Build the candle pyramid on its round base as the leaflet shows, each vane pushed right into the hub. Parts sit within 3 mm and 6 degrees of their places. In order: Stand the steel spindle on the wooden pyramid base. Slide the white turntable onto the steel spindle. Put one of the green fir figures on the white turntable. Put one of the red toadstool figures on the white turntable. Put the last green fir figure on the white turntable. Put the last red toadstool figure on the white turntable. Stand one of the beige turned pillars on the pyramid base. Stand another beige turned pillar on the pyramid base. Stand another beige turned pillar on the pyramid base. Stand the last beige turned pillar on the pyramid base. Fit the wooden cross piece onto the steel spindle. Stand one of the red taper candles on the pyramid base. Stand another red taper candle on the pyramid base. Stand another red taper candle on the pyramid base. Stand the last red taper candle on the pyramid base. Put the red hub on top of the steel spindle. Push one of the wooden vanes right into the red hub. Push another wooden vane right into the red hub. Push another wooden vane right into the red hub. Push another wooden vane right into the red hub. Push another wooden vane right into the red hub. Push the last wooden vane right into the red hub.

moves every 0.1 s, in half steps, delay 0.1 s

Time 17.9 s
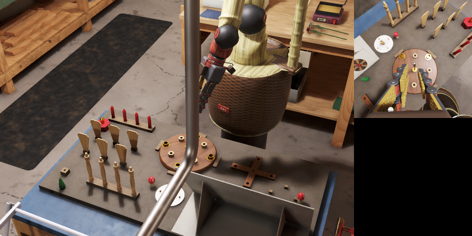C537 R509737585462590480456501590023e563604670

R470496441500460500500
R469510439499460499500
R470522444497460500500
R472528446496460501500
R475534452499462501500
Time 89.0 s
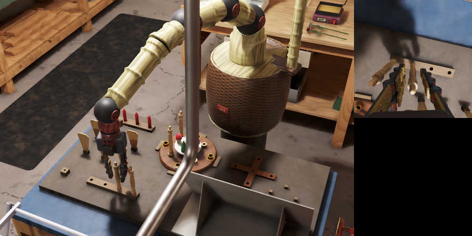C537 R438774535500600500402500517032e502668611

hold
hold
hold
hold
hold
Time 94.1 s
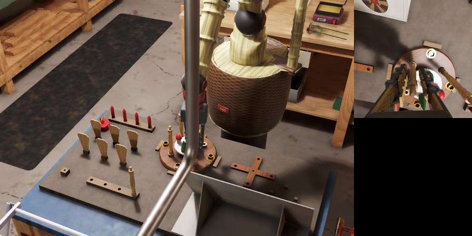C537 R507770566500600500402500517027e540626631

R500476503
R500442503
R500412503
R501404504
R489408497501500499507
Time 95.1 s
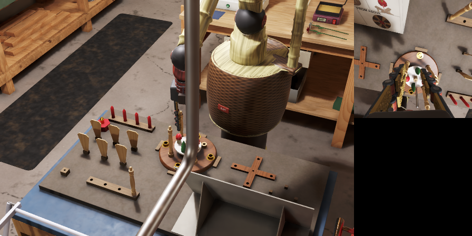C537 R497743559500600500402500517034e540618637

R406496442
R408498444
R410506444
R409514442
R409524442
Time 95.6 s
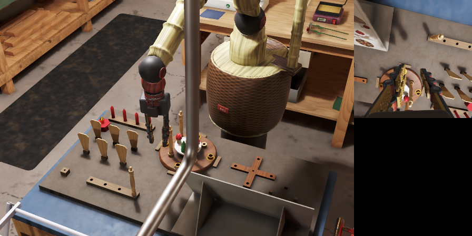C537 R473743543501600501402501517034e526631623

R410532444
R425534454
R448530467497498503500
R471518483
R489504497497500503500
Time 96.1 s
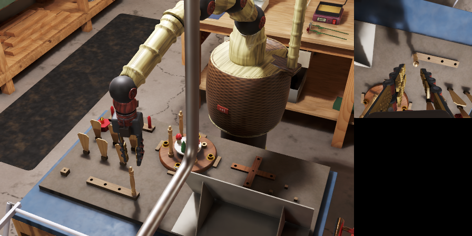C537 R453751530501600501401501517034e512652612

hold
R500496503
hold
R500520500
R501554501
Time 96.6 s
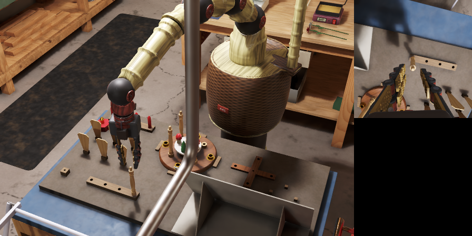C537 R451752529500600500401500517034e511654611

R503584503
R501592504
R500574503
R500548506
R501520504
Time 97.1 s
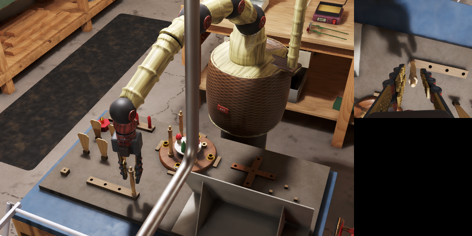C537 R451771528500600501401500517034e509663608

hold
R501498504
hold
R500498503500500500466
hold
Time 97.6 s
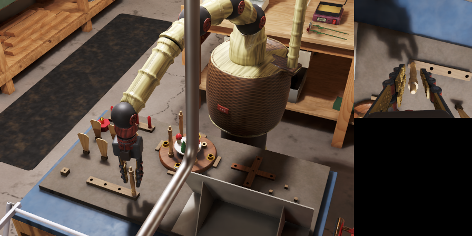C537 R451774529500600500401500517034e509664608

hold
hold
hold
hold
hold
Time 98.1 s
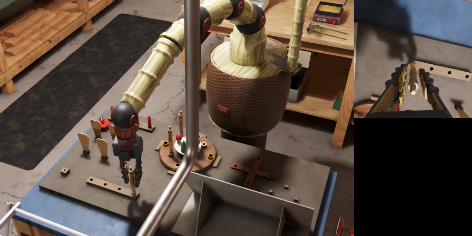C537 R451774528500600500401500517027e509664607

hold
hold
hold
R500492503
R500484503
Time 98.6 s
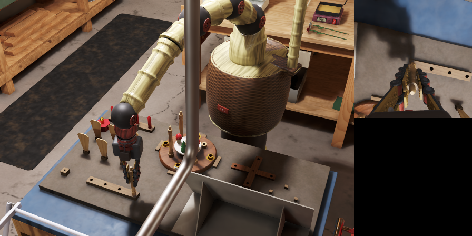C537 R451774528500600500401500517014e509664607

R500472503
R501464504
R515452508
R538436511
R569436516
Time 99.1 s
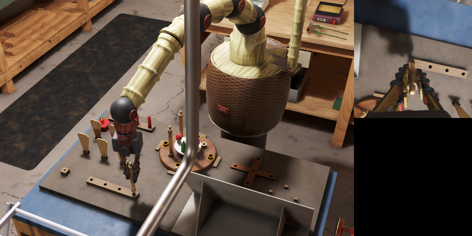C537 R452768529500600500401500517014e510660609

R594458522
R609482524
R611490526
R609490524
R611490526
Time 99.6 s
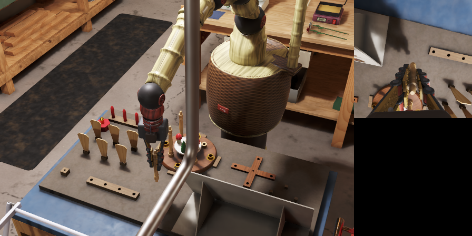C537 R473759533499600500401499517014e524642614

R612490527
R612488527
R609488533
R603490544
R592492559
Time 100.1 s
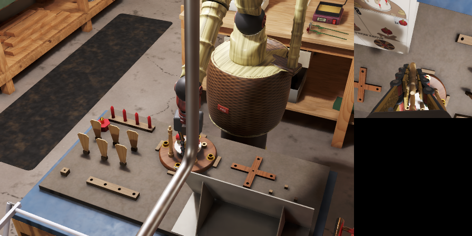C537 R504758540499600500401499517014e540630621

R580494578
R557494594
R534496608
R509500614
R492502616
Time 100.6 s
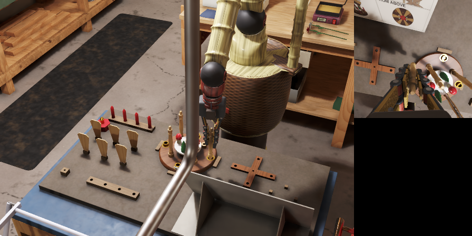C537 R522757560499600499401499517014e550619635

R481506612
R476514609
R479522587
R489528551
R495524518
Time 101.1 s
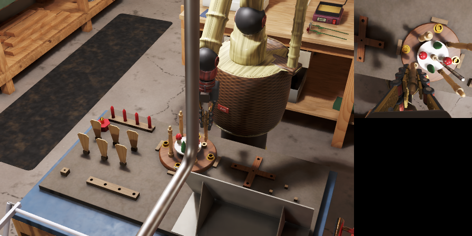C537 R518761587500600499401501517014e550613649

R498514504
hold
hold
hold
hold
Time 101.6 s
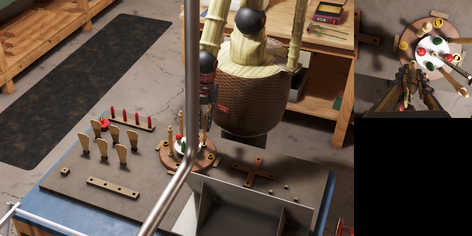C537 R518764589500600500401500517014e549614648

R500502503
R497508503
R498514504
R500518503
R500520503
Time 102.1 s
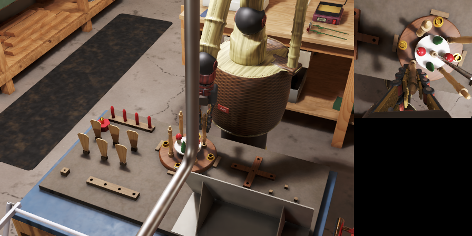C537 R517766589500600500401500517014e548615647

R500518503
R500510503
hold
hold
R500498503500502500513
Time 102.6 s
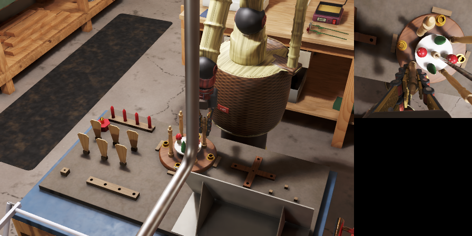C537 R517770589500600500401500517014e547617645

hold
R500498503500500500500
hold
hold
hold
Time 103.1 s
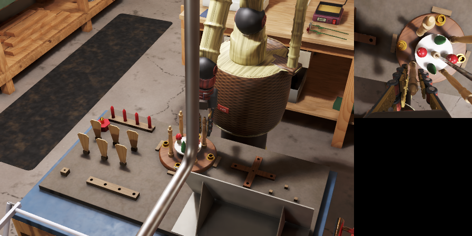C537 R517770589500600501402500517027e547617645

R500478503
R499444501
R499414501
R501404504
R510412496501502499517
